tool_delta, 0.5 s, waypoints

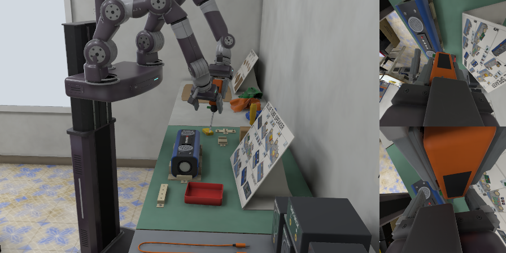R 83 461 1551, 21 84 50, 92 0 -39, 94. L 116 408 1566, -17 91 -39, 92 0 -40, 46. Base. Camera 697, 0 33 94, 100 -1 0

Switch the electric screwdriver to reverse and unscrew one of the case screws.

R486516479500500500500 L500501499500500500490 B500500500
